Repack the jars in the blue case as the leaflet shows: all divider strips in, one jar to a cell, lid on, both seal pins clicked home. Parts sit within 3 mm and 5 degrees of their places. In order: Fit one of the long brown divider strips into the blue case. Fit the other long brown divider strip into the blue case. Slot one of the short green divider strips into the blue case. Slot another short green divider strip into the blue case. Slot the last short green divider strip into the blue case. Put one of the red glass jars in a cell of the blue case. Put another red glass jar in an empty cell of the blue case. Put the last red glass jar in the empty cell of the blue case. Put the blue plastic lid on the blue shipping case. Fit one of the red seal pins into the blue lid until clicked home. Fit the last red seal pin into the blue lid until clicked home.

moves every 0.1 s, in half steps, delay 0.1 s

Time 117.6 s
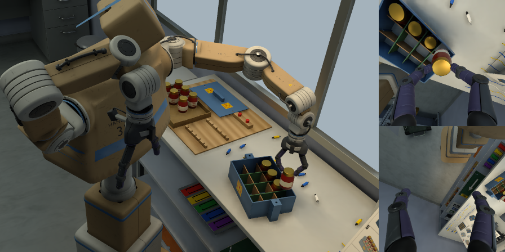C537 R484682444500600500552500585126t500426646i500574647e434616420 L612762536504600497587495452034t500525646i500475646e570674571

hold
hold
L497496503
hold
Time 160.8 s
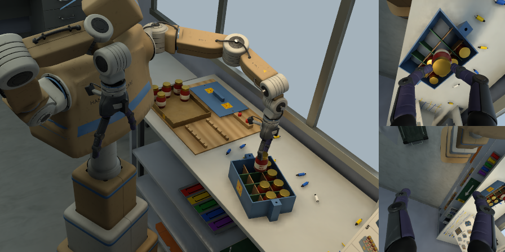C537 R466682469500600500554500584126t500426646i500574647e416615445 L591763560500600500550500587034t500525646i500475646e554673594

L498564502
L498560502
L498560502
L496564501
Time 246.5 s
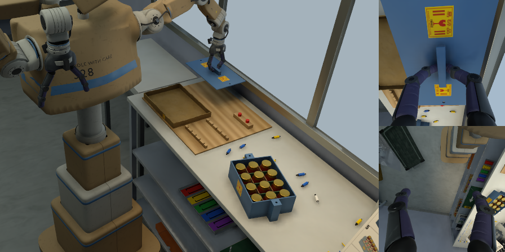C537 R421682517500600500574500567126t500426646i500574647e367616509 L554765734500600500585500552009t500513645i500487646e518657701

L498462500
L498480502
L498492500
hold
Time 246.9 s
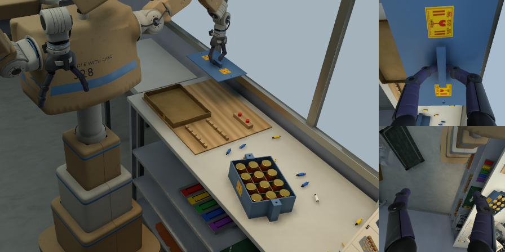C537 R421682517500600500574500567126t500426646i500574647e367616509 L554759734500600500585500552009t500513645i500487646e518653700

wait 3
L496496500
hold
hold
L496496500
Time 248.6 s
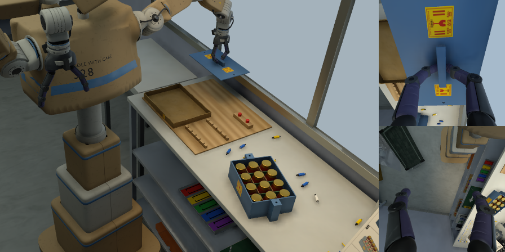C537 R421682517500600500574500567126t500426646i500574647e366616509 L558759737500600500585500553009t500513645i500487646e515662705

L481496487e481516517
L481496485e481510515
L483496487e486510511
L488498493e492508506
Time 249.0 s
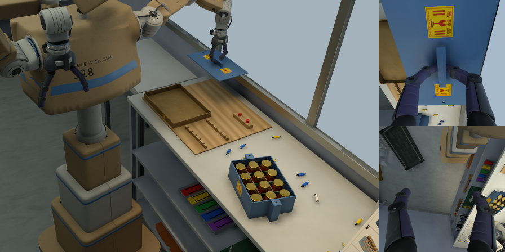C537 R421682517500600500574500567126t500426646i500574647e367616509 L555759734500600500585500552009t500513645i500487646e510664709

hold
hold
hold
L496494496
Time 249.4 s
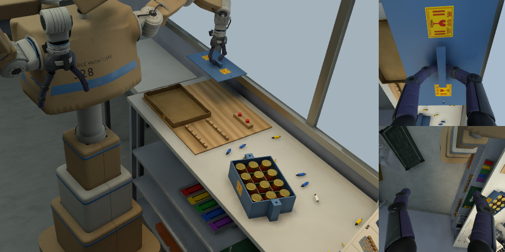C537 R421682517500600500574500567126t500426646i500574647e367616509 L554759734500600500585500552009t500513645i500487646e510665709

L495498472
L492502442500502500500
L488506414
L486508401500504500500
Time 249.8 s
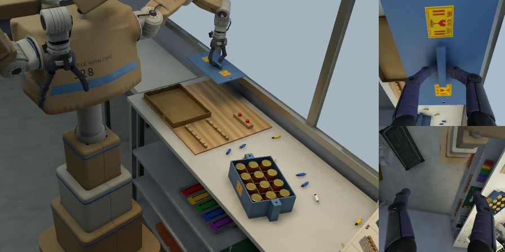C537 R421682517500600500574500567126t500426646i500574647e367616509 L553760726500600500586500552009t500513645i500487646e506664711

L485510391
L485510391498502500500
L485512391498504500500
L486512393
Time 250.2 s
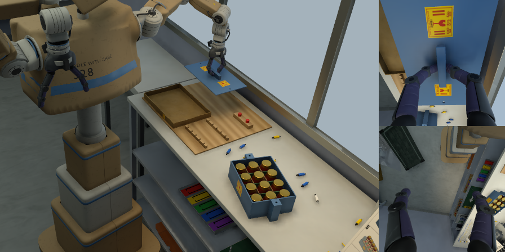C537 R421682517500600500574500567126t500426646i500574647e367616509 L551763704500600501586500550009t500513645i500487646e506665711

L486510393498504500500e526522489
L486510393
L486510393498504502500
L486510395
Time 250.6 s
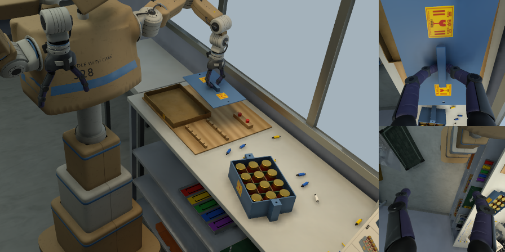C537 R421682517500600500574500567126t500426646i500574647e367617509 L549767681500600500588500548009t500513645i500487646e513669707

L485510391498504500500
L486510393
L486510393498504500500
L486510395
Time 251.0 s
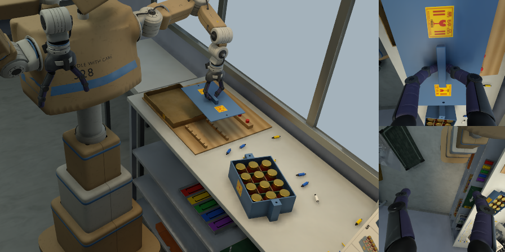C537 R421682517500600500574500567126t500426646i500574647e367616509 L547770659500600500589500546009t500513645i500487646e525674697

L486510395
L486510395500504500500
L486510397
L486510402498504500500e542524410
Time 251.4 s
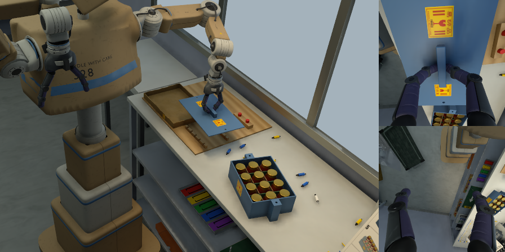C537 R421682517500600500574500567126t500426646i500574647e367616509 L545772639500600500590501544009t500513645i500487646e535680686

L489506422
L492502446
L493498474
hold
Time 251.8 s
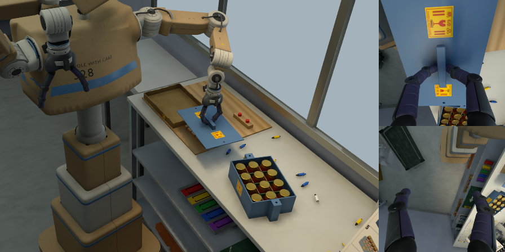C537 R421682517500600500574500567126t500426646i500574647e366616509 L543775622499600499590501543009t500513645i500487646e541684670

hold
hold
hold
B504500498
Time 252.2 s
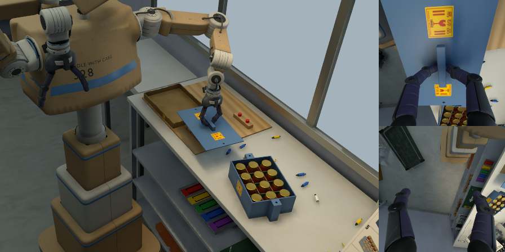C537 R421682517500600500574500567126t500426646i500574647e366616509 L543775621499600499590501543009t500513645i500487646e541684670

B511500494
B520501489
L500496496502500500500 B528501485
B534501482
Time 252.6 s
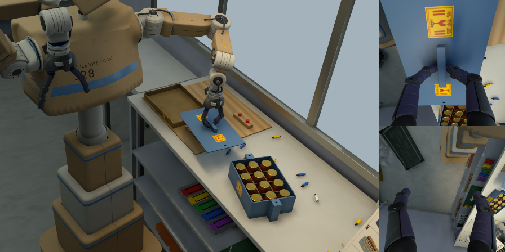C537 R422682515500600500575500566126t500426646i500574647e368616507 L546775617499600499591501541009t500513645i500487646e546684665

B539501480
B542500478
B544500476
B545501476
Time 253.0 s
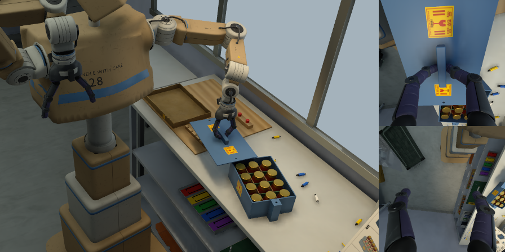C537 R429682501500600500579500561126t500426646i500574647e374616496 L559775594499600500594501535009t500513645i500487646e563684640

B544501477
B539500479
B534500482
B528501485
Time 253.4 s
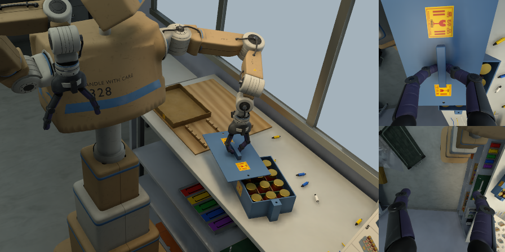C537 R434682487500600500583500556126t500426646i500574647e379616486 L570775572499600500596501529009t500513645i500487646e576684619

B520501490
B512500494
hold
hold
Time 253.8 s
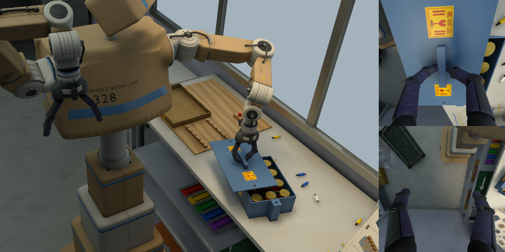C537 R436682482500600500585500553126t500426646i500574647e380616483 L574775563499600500596501526009t500513645i500487646e581684611

hold
hold
hold
hold
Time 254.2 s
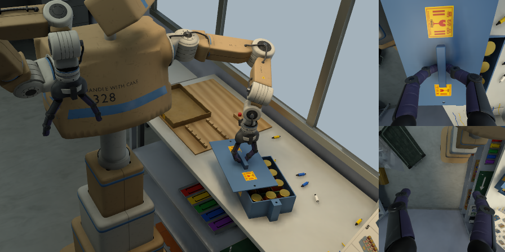C537 R436682482500600500585500553126t500426646i500574647e380616483 L573775563499600500596501526009t500513645i500487646e581684611

hold
hold
L522498487500500502500
L549502473501500504500
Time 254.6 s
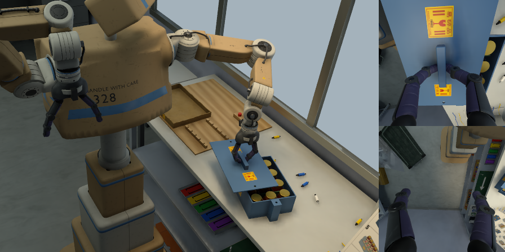C537 R436682482500600500585500553126t500426646i500574647e380616483 L573775563499600500596501526009t500513645i500487646e581684611

L567506461503500505500
L571506460503500505500
L562506466
L542506477500502502500
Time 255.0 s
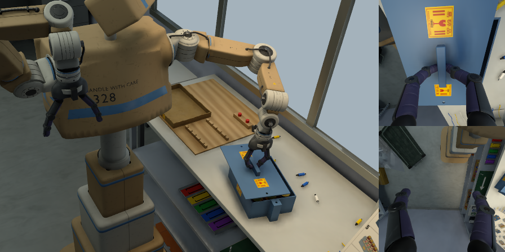C537 R436682482500600500585500553126t500426646i500574647e380616483 L586777556495600502596505526009t500513645i500487646e581685602

L524510487
L509512494500500498500
L500510500
L498504500
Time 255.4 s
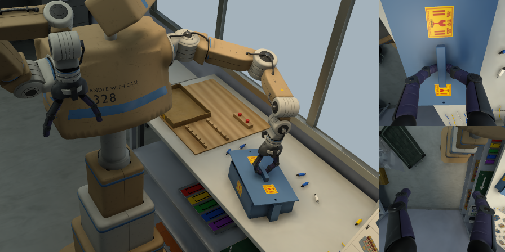C537 R436682482500600500585500553126t500426646i500574647e380616483 L593780553494600502596506526009t500513645i500487646e581687596

L500500500
L502498498500500498500
L502498498
L502498500499500496500
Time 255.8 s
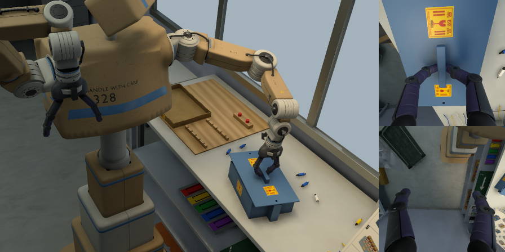C537 R436682482500600500585500553126t500426646i500574647e380616483 L594781552494600502596505526009t500513645i500487646e581688596

L498500500497500495500
L496502501496500493500
L494500501
L495498503
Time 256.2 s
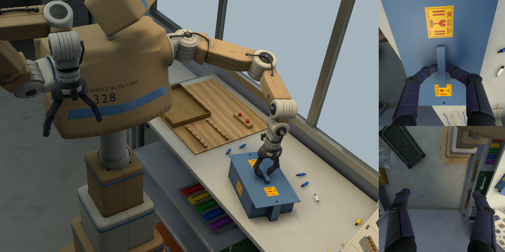C537 R436682482500600500585500553126t500426646i500574647e380616483 L594782552498600500597502526009t500513645i500487646e581688597

L495498503
L495498503
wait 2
L495500503t500487494i500519491
Lt500501500i500501500
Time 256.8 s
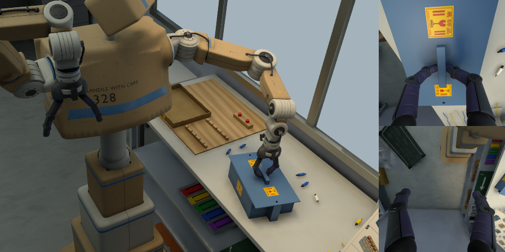C537 R436682482500600500585500553126t500426646i500574647e380616483 L593783552498600500597502526011t500514645i500487646e581688598

Lt500502500i500498500
Lt500504500i500496500
Lt500506500i500492500
Lt500508500i500492500
Lt500508501
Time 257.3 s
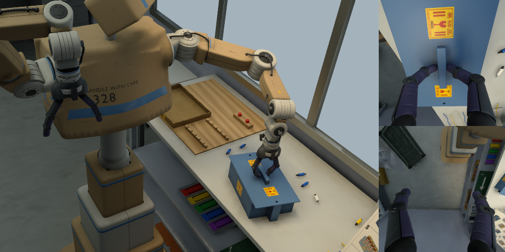C537 R436682482500600500585500553126t500426646i500574647e380616483 L593783553498600500597502526019t500518645i500482646e581688598

Lt500507502i500496501
L496486511t500506502i500499501
L492468530500498500500t500500501i500504499
L484462559500496500500t500490497i500514496
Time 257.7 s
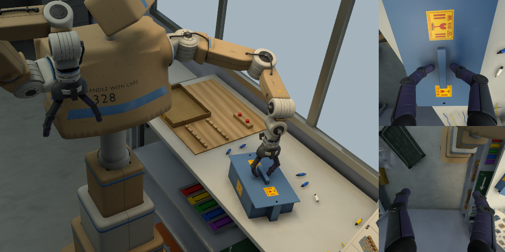C537 R436682482500600500585500553126t500426646i500574647e380616483 L593781554498600500597502526032t500526646i500477647e581688599

L476474589500494500500t500483494i500521492
L474490608500492500500t500499500i500496501
L473496612500492500500t500506502i500490503
L473496612500492500500
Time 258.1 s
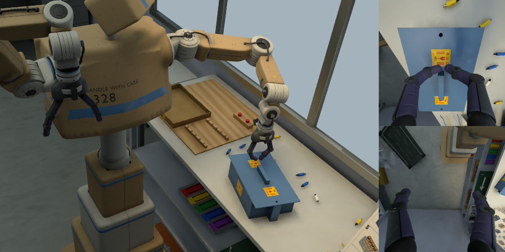C537 R436682482500600500585500553126t500426646i500574647e380616483 L588777576499600500595501531017t500519645i500485645e578682621

L473496612500492500500
L474496614500492500500
L478496613500492502500
L482496614500492502500e451464576
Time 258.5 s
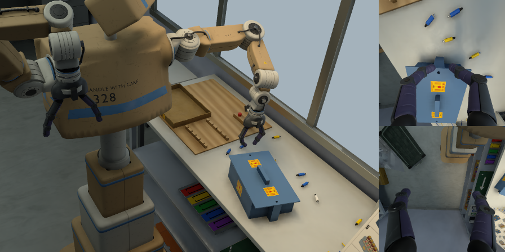C537 R436682482500600500585500553126t500426646i500574647e380616483 L584777596500600500593500536027t500522646i500479646e573677636

L486496614500492500500e446468571
L490498613500492500500
L492498614500492500500
L495498616500492500500
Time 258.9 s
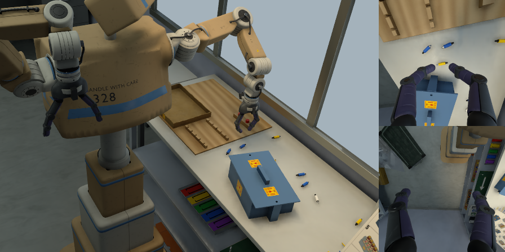C537 R436682482500600500585500553126t500426646i500574647e380616483 L581777620499600500591501542027t500523646i500479646e562670651

L500496615500492498500
L503496616500492498500e459484529
L505496618500492500500e466492524
L507496615500492500500
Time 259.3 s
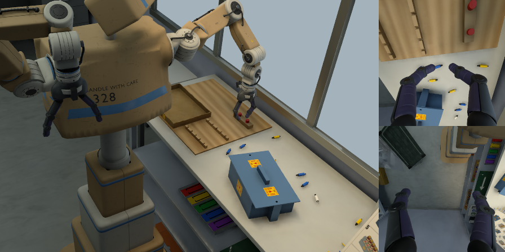C537 R436682482500600500585500553126t500426646i500574647e381616483 L582777644499600500588501547027t500523646i500479646e552664658

L508496613502492498500
L508506613502492498500
L509522607502492498500
L507540589500494500500
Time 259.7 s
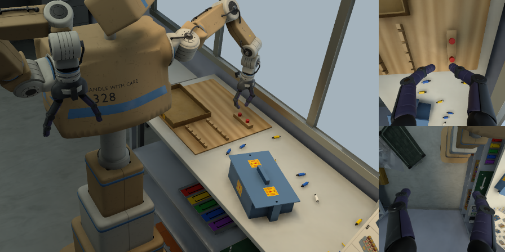C537 R436682482500600500585500553126t500426646i500574647e381616483 L584779668500600500586500552027t500523646i500479646e548664661

L502554557
L501546524502500498500
L499522506
hold
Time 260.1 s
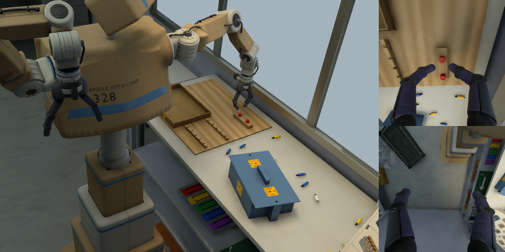C537 R436682482500600500585500553126t500426646i500574647e380616483 L585789678500600500585500553027t500523646i500479646e552675659

hold
hold
hold
hold
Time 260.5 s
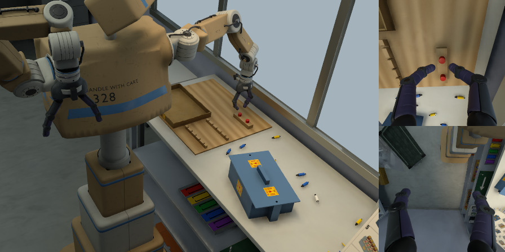C537 R436682482500600500585500553126t500426646i500574647e381616483 L585789678500600500585500553027t500523646i500479646e552674659

L500498498
hold
hold
hold
L501516504502498500500e478546513
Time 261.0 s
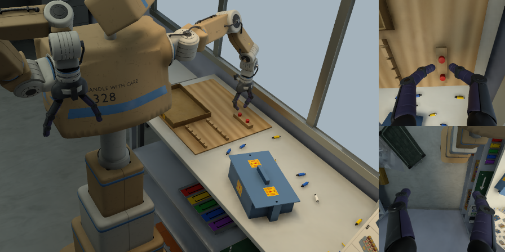C537 R436682482500600500585500553126t500426646i500574647e381616483 L585789678500600500585500553027t500523646i500479646e552675659

L501536506e463586516
L496546499e472592504
L493540497e486576493
L493522495500500502500e492544492
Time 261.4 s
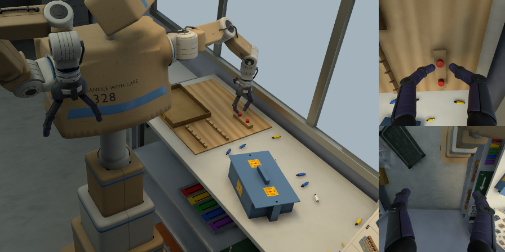C537 R436682482500600500585500553126t500426646i500574647e380616483 L586795678501600500584499554027t500523646i500479646e547688662

hold
hold
Lt500496500i500504500
hold
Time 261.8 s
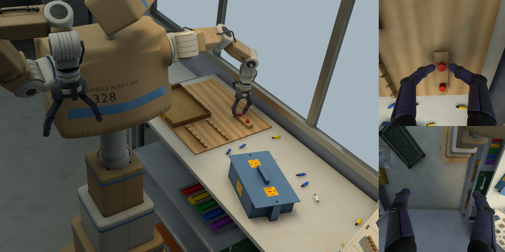C537 R435682482500600500585500553126t500426646i500574647e380616483 L585798678500600501584500554027t500523646i500479646e546693661

Lt500496500i500504500
Lt500496500i500504500
Lt500496500i500504500
Lt500496500i500504500
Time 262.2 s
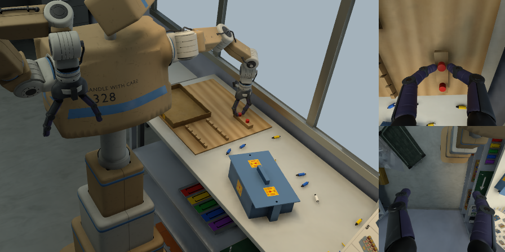C537 R436682482500600500585500553126t500426646i500574647e380616483 L585798678500600501584500554017t500517646i500483646e546693661

Lt500501500i500501500
Lt500494497i500510496
Lt500486494i500521491
Lt500481491i500527486
hold
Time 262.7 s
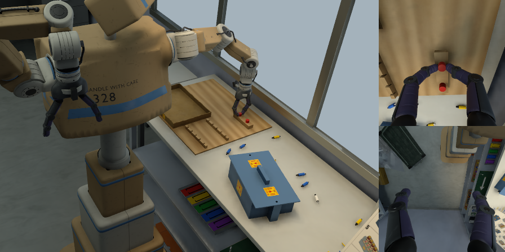C537 R436682482500600500585500553126t500426646i500574647e380616483 L585798678500600501584500554012t500515645i500486646e546693661

Lt500484493i500523489
Lt500491497i500514494
Lt500493498i500511496
hold
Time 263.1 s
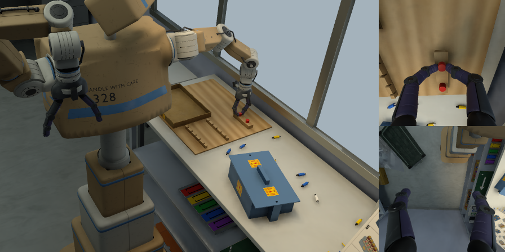C537 R436682482500600500585500553126t500426646i500574647e380616483 L585798678500600501584500554013t500515645i500486646e546693661

L498492500
L498464500
L498430498
L495406495t500490496i500513495
